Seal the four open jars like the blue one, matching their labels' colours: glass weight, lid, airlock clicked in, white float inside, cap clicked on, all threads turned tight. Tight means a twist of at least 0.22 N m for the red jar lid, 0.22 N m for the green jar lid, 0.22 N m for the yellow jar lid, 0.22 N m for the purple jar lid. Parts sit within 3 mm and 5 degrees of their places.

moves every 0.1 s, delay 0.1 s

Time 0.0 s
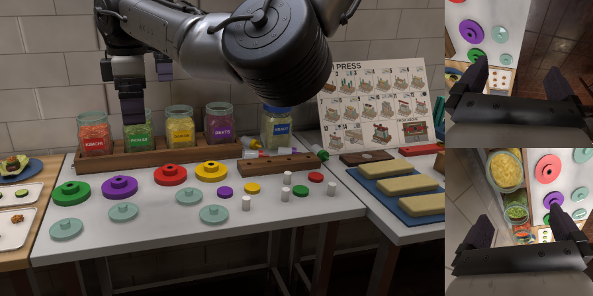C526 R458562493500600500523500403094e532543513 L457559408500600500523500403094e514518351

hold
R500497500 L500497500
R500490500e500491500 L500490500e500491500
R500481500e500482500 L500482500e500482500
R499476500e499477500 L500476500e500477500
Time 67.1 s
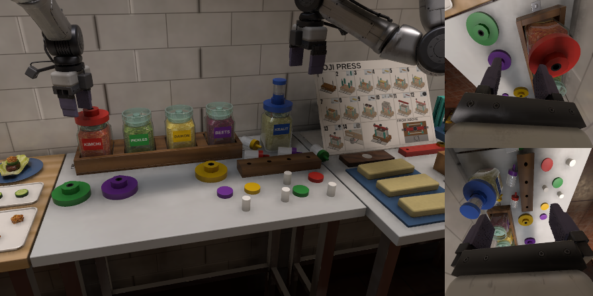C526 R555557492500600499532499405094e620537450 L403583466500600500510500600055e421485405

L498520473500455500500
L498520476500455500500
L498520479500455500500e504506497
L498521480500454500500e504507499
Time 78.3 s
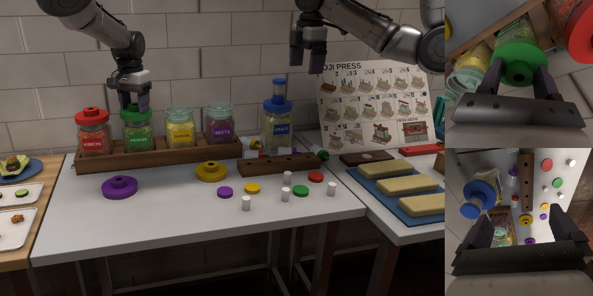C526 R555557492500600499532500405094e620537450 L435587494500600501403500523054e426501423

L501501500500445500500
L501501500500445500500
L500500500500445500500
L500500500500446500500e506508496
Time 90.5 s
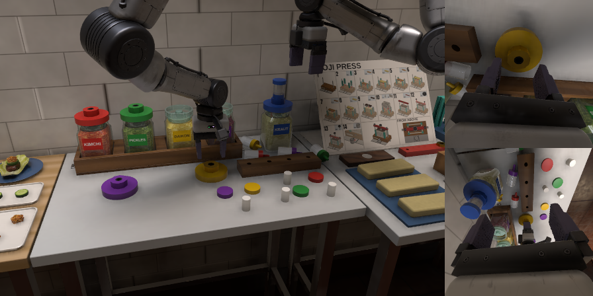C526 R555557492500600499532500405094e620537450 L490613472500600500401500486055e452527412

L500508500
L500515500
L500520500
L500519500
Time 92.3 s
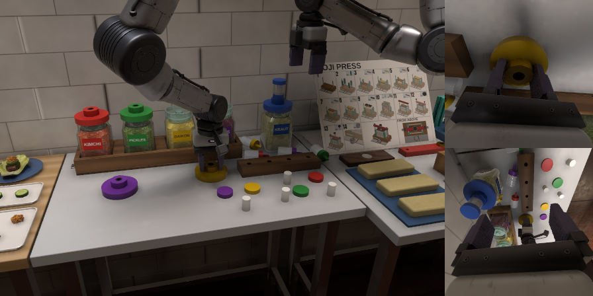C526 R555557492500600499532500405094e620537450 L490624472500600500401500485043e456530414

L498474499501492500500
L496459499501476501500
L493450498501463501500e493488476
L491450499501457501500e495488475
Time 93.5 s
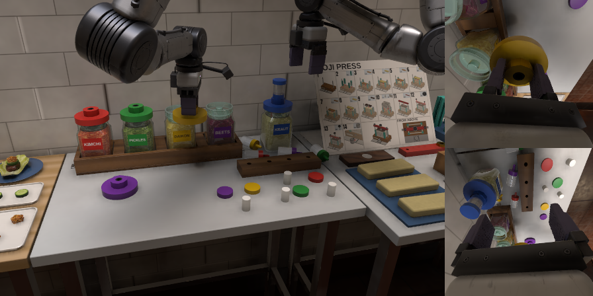C526 R555557492500600499532500405094e620537450 L474580481496600504513505401043e460528400

L481498544503458499500e525525536
L485503545503463499500e525522539
L490507534503475500500
L496510516503489501500
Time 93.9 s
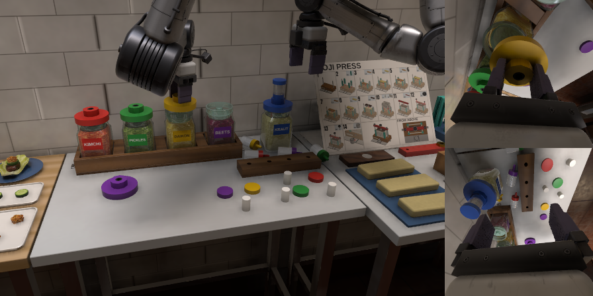C526 R555557492500600500532500405094e620537450 L467580499496600506565507424043e469537415

L499511503502497502500
L500509499
L499506502
L497502503499501499500
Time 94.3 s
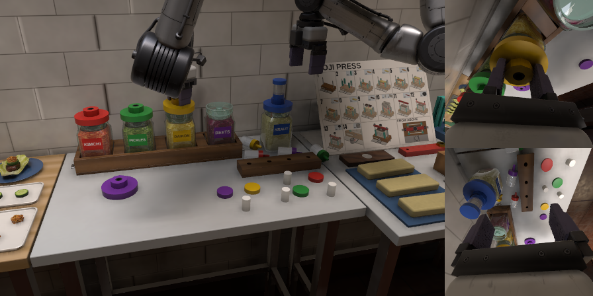C526 R555557492500600499532500405094e621537450 L466584501493599508569510428043e471537416

L497501503497501497500
L498502502494500495500
L499504501494500495500
L499506500
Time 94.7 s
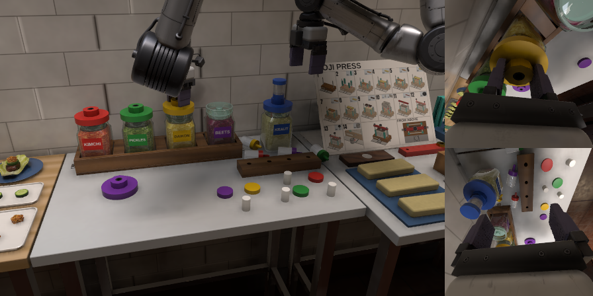C526 R555557492500600499532500405094e621537450 L466585502499600502569502428043e470538420

L500505499
hold
hold
L500503499500519500500
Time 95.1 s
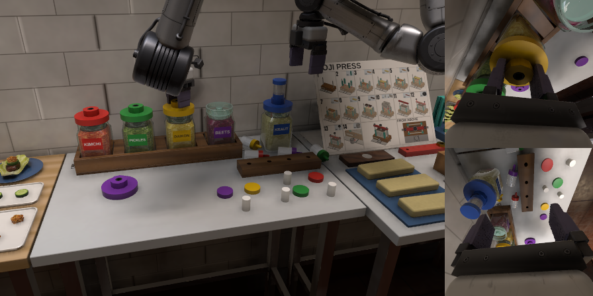C526 R555557492500600499532500405094e621537450 L466586502500600500569500427043e470538420

L500503499500538500500
L500503499500550500500e466484501
L500503499500556500500
L500503499500558500500
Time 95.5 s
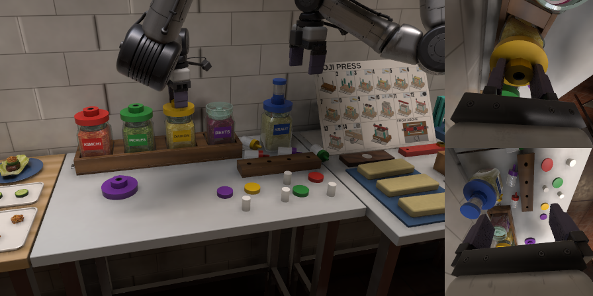C526 R555557492500600499532500405094e621537450 L466586502501600500521500402043e458532421

L500502499500559500500
L500502499500559500500
L500502499500559500500
L500502499500559500500
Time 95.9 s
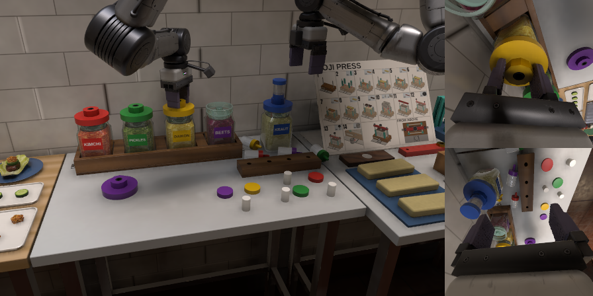C526 R555557492500600499532500405094e621537450 L466586502501600500440500420043e447525424

L500502499500559500500
L500502499500558500500
L499502499500558500500
L499502499500559500500
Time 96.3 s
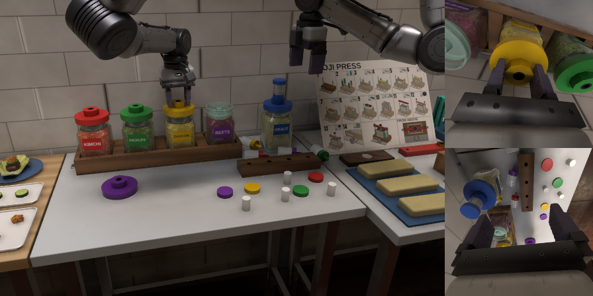C526 R555557492500600499532500405094e621537450 L466587502500600499400500491043e439518428

L499502499500559500500e483483511
L499502499500559500500
L499502499500559500500
L499502499500558500500
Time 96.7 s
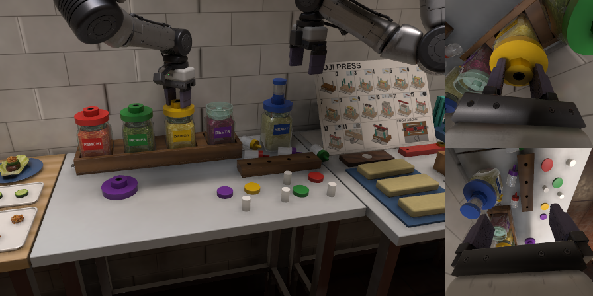C526 R555557492500600499532500405094e620537450 L466587502500600499428500569043e433512433

L499502499500558500500
L499502499500559500500
L499502499500559500500
L499502499500558500500
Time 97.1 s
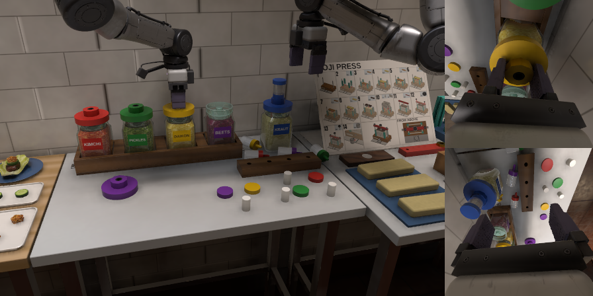C526 R555557492500600499532500405094e620537450 L466587502500600500504500600043e429506437

L499502499500554500500
L499501499500535500500
L499501499500514500500
hold
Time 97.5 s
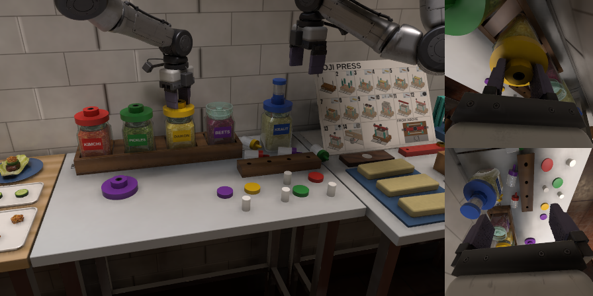C526 R555557492500600499532500405094e620537450 L466587502499600500561500579043e427503440

hold
L500500500
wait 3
L500500500500500500511
hold
hold
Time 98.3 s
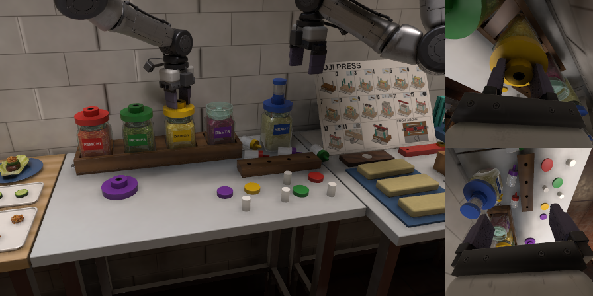C526 R555557492500600499532500405094e620537450 L466587502499600500562500579043e427503440

hold
hold
hold
L500500500500499500500
L500501499500486500500
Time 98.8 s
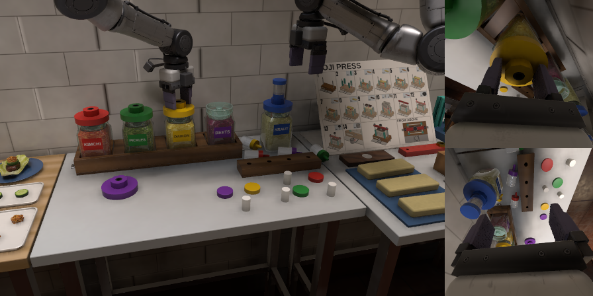C526 R555557492500600499532500405094e620537450 L466587502499600500561500579054e427503440

L499501499500468500500
L500501499500455500500
L500501500500448500500
L500500500500446500500
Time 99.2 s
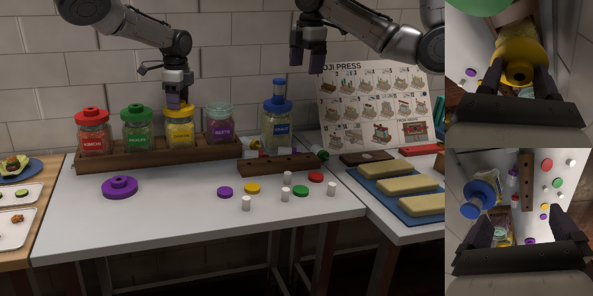C526 R555557492500600499532500405094e620537450 L465587502500600500507500600054e430507436

L500500499500445500500
L500500500500445500500
L501500500500445500500
L500500500500445500500
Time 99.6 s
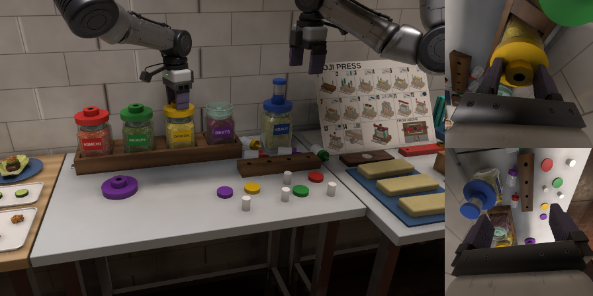C526 R555557492500600499532500405094e620537450 L465587501500600499433500574054e434513432

L500500500500445500500
L500501500500445501500
L501500500500444500500
L501500500500444500500e513513491
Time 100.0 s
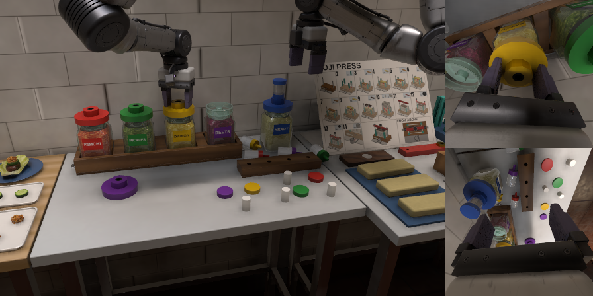C526 R555557492500600499532500405094e620537450 L466587501500600500400500502054e440519427

L500500500500446500500
L500500500500463500500
L500500499500485500500
hold
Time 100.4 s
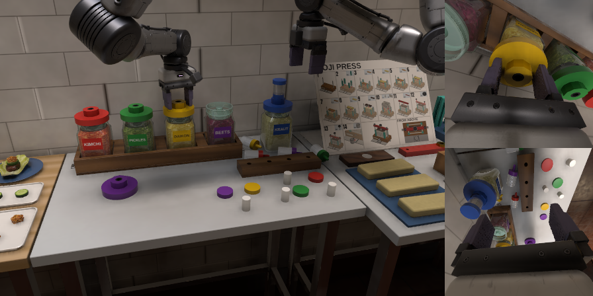C526 R555557492500600499532500405094e620537450 L466587501501600500413500451054e444523425

hold
L500500500500500500480
hold
hold
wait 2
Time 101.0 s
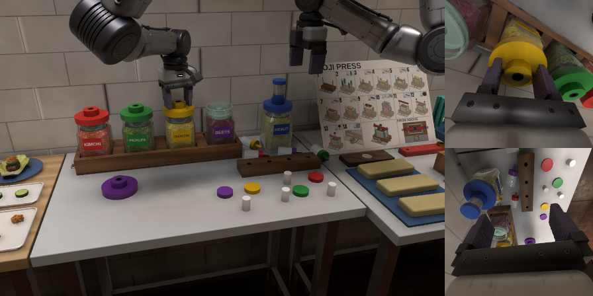C526 R555557492500600499532500405094e620537450 L465587501500600500413500451044e444523425

hold
L499501500500501500500
L499501500500515500493
L499501500500532500500
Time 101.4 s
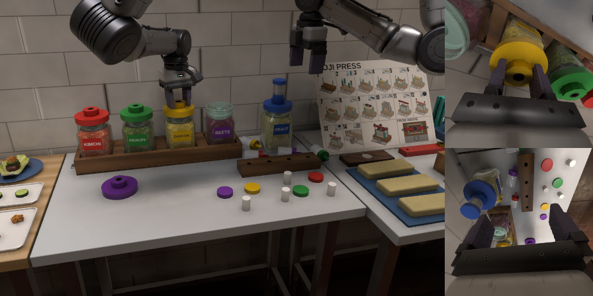C526 R555557492500600499532500405094e620537450 L466587501500600500412500453040e443522425

L499501500500545500500
L499501500500552500500
L499501500500555500500
L499501500500556500500
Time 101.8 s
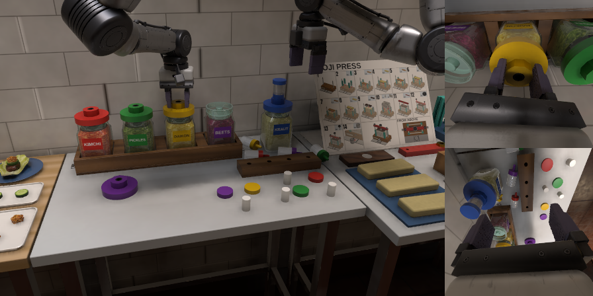C526 R555557492500600499532500405094e620537450 L466587501500600500402500518040e437517429

L500501500500556500500
L500501500500555500500
L500500500500556500500
L500500500500556500500
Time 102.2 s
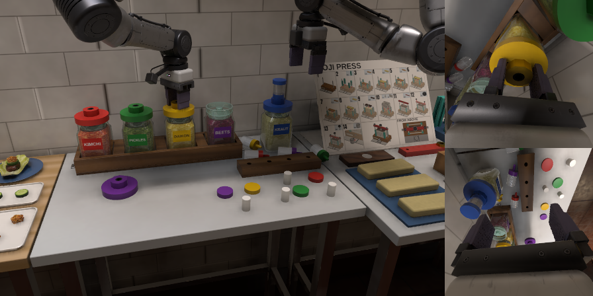C526 R555557492500600499532500405094e620537450 L465587502500600500445500584040e432511433

L500500500500555500500
L501500500500555500500
L501500499500556500500e491485512
L501500499500554500500
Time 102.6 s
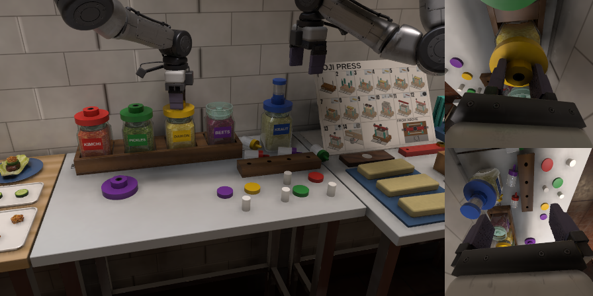C526 R555557492500600499532500405094e620537450 L465587502500600500523500597040e429506438

L501500499500537500500
L500500499500516500500
hold
hold
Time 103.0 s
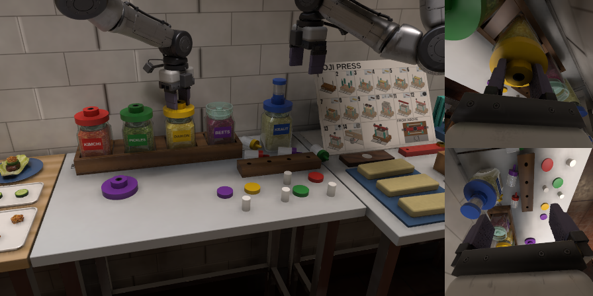C526 R555557492500600499532500405094e621537450 L465588502499600500562500578040e427503440

L500500499500499500513
hold
hold
hold
hold
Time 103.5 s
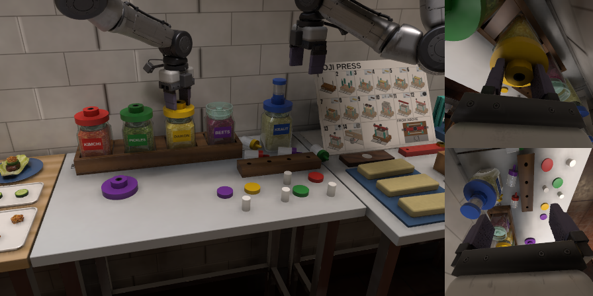C526 R555557492500600499532500405094e620537450 L465588502499600500562500578053e427503440

hold
L500500500500499500500
L500500500500485500500
L500500500500468500500
L501500500500455500500
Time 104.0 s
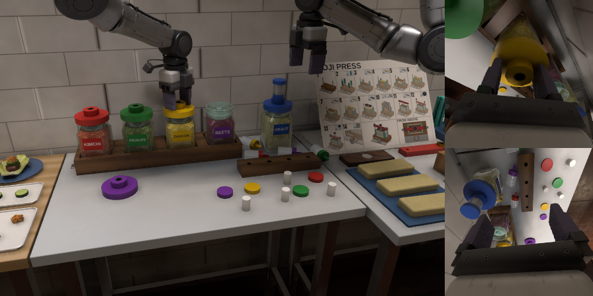C526 R555557492500600499532500405094e620537450 L465587502499600500550500587053e428505439

L500500500500448500500
L500500500500446500500
L500500499500445500500
L501500500500445500500
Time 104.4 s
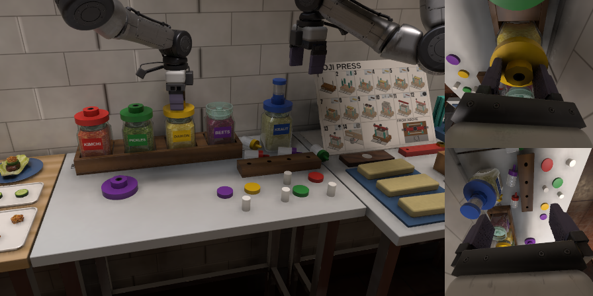C526 R555557492500600499532500405094e620537450 L465587502500600499477500597053e432510434

L500500500500445500500
L500500500500445500500
L500500499500445501500
L501500500500445501500e511512492
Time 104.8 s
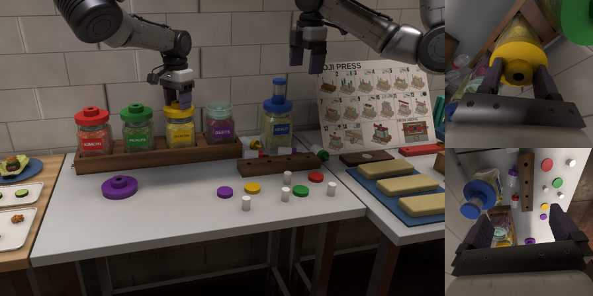C526 R555557492500600499532500405094e620537450 L465587501500600499414500551053e437516429

L501500500500445500500
L500500501500445500500
L500501500500445500500
L500501500500446500500
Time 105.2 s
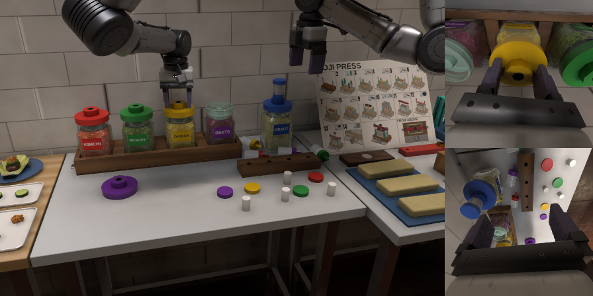C526 R555557492500600499532500405094e620537450 L466587502500600499404500473053e443521426

L500500500500447500500
L500500500500463500500
L501500500500484500500
hold
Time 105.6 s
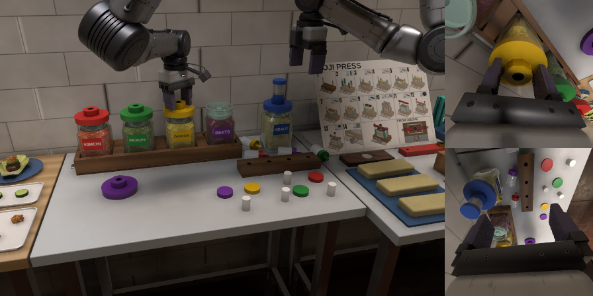C526 R556557492500600499532500405094e620537450 L466588501501600500438500422053e449526423

hold
L500500500500501500480
hold
hold
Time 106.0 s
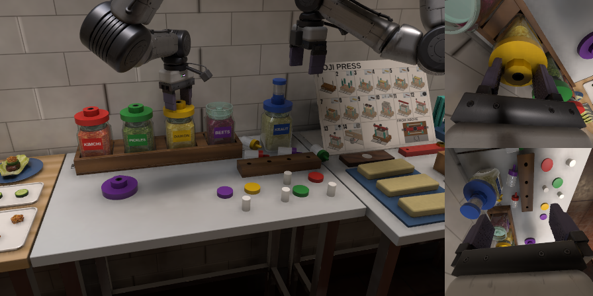C526 R555557492500600499532500405094e620537450 L466587501501600499438500421053e448526423

hold
hold
hold
L500500499500501500500
L500500499500514500500
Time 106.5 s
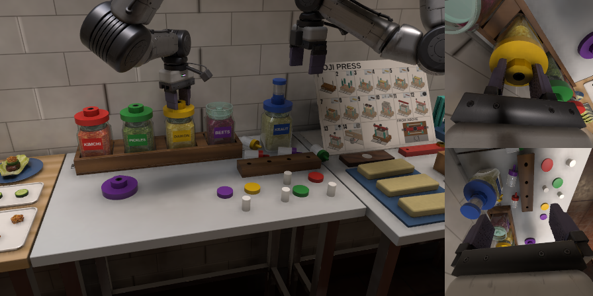C526 R555557492500600499532500405094e620537450 L466587502501600500438500422040e448526423

L500500499500531500500
L499500499500544500500
L499500499500551500500
L499501499500554500500
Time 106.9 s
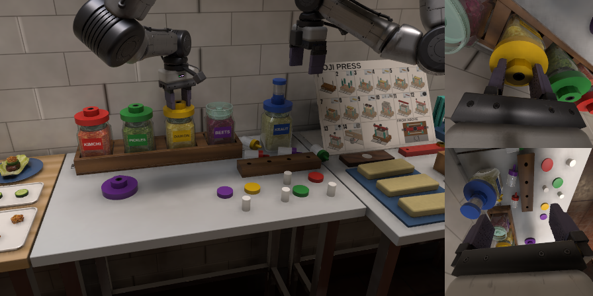C526 R555557492500600499532500405094e620537450 L466588502500600499409500459040e443521426

L499500499500555500500
L499500499500555500500
L499501499500555500500
L499501499500554500500
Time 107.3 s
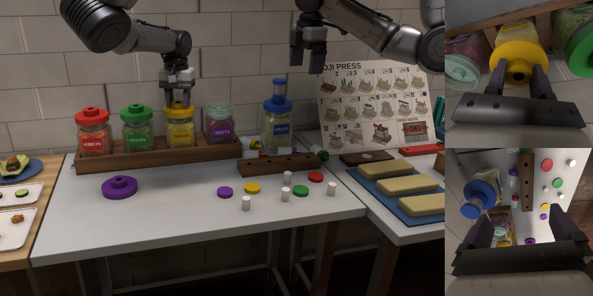C526 R555557492500600499532500405094e620537450 L466588502500600500407500536040e437516430

L499500499500554500500e486485512
L499501499500554500500
L499501499500554500504
L500500499500545501500
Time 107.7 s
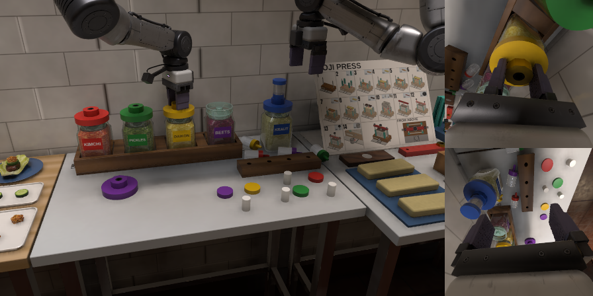C526 R555557492500600499532500405094e620537450 L466588502500600500459500591040e431510434

L499500500500534501500
L500500500500521500490
L501500499500510499500
L502500499
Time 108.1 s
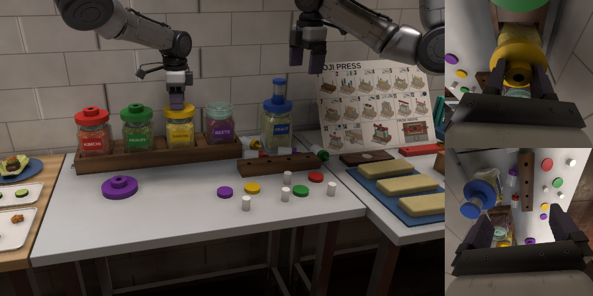C526 R555557492500600499532500405094e620537450 L465588502499600500496500600043e430508436

hold
L502500499500503500500
hold
hold
L502500499500503500512
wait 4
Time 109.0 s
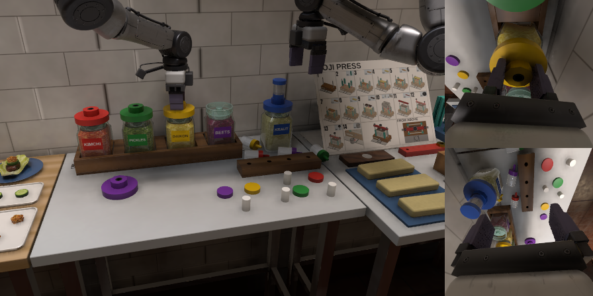C526 R555557492500600499532500405094e620537450 L465588502499600500497500600042e430508436

hold
hold
L499500501
hold
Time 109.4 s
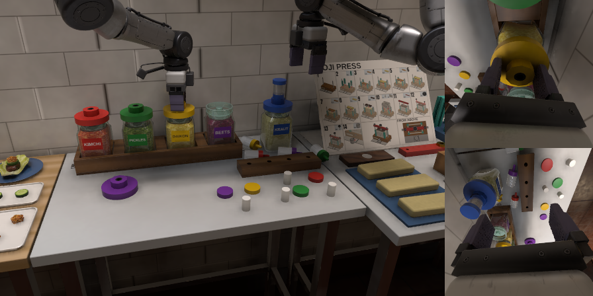C526 R555557492500600499532500405094e620537450 L466588501499600500499500600054e430508436

hold
L500489500
L498478497500498500500
L489472485500488500500
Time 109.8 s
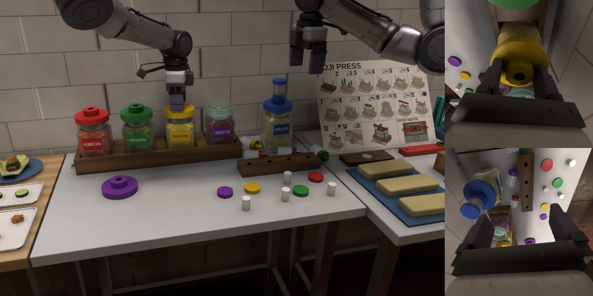C526 R556557492500600499532500405094e620537450 L466585502499600500500500600054e429506435

L479475469500476500500
L470487456500466500500
L466500451500460499500
L467510451500457499500
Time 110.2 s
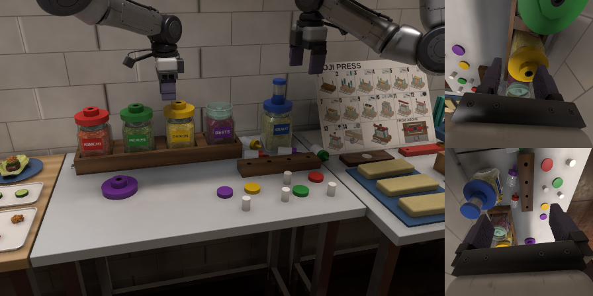C526 R555557492500600499532500405094e620537450 L456577488499600500462500593054e424497418

L469515454500457500500
L471521457500457500500
L472525459500457500500
L473530461500457500500
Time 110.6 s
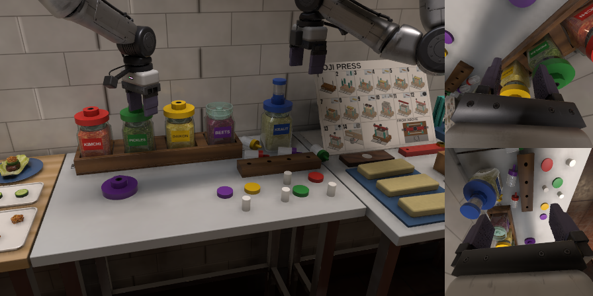C526 R555557492500600499532499405094e620537450 L443584469500600500415500552054e424490404

L475535464500457500500
L478544468500459500500e509512494
L482550473500461500500e512522500
L489546483500470500500
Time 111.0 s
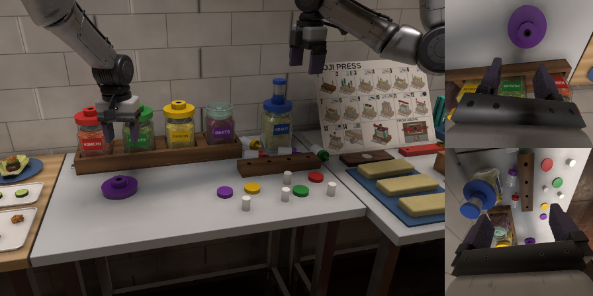C526 R555557492500600499532500405094e620537450 L432601454500600500400500493054e427495400

L495536491500481500500
L498519498500491500500
hold
L500500500
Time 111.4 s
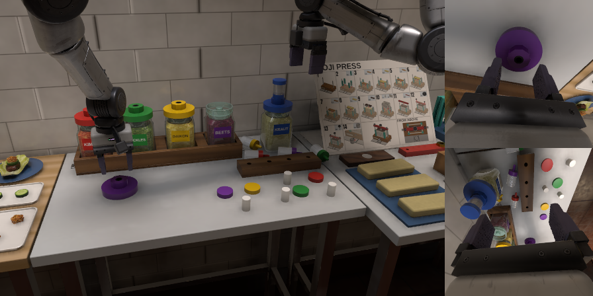C526 R556557492500600499532500405094e620537450 L430613450501600500405501468054e431501402

hold
hold
hold
L500508500
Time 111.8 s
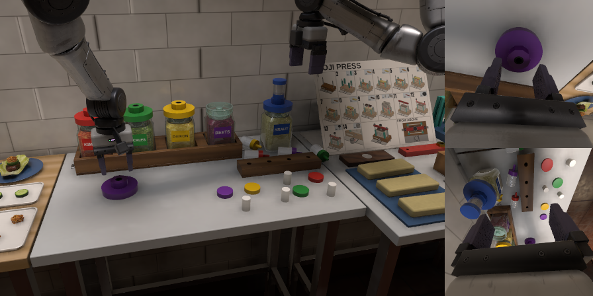C526 R555557492500600499532500405094e620537450 L430613450500600500405500469054e431501402

L500516500
L501521501
L500519500
L500515500
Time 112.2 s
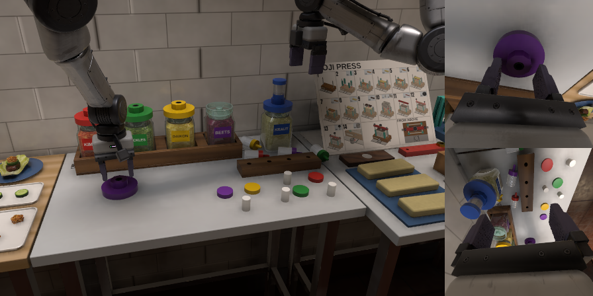C526 R555557492500600499532500405094e620537450 L430620451500600500405500469054e434507405

L500511500
hold
hold
hold
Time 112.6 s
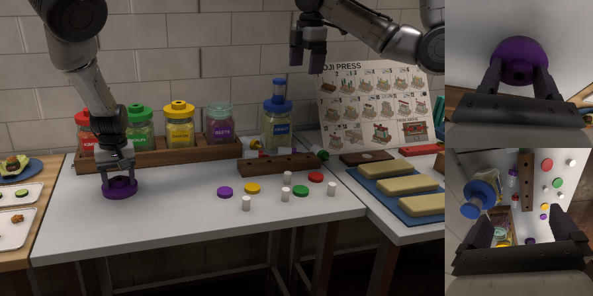C526 R555557492500600499532500405094e620537450 L430624451500600500405500469054e435509406

L499500499
L500500500500500500479
L500500500
hold
hold
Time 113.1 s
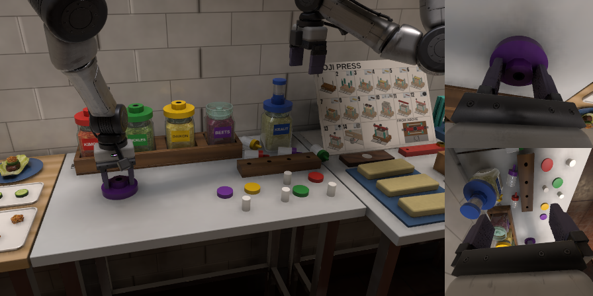C526 R555557492500600499532500405094e620537450 L430624450500600500405500469043e435509406

hold
hold
L500499500
L500492500
L501483500500498500500
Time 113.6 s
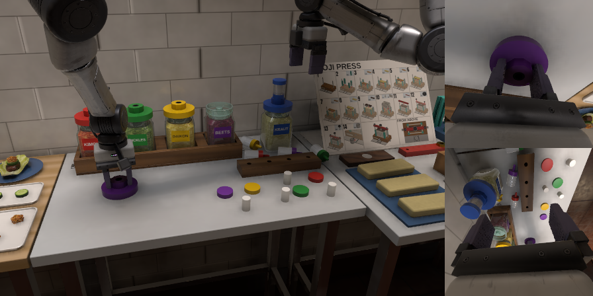C526 R555557492500600499532500405094e620537450 L430623450500600500405500469042e435508405

L509467503500490501500
L521454506500481501500
L535451512501473500500
L545455517502467500500
